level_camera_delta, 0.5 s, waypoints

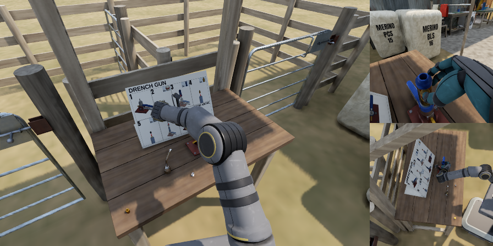R 74 539 589, 33 70 64, 89 0 -46, 21, tips 6 22 103, 21 58 106, 3 55 105. Base. Camera 710, 0 68 73, 100 0 0

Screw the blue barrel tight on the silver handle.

R503501504501476500520t507490502i498507499m500510501 B500500500
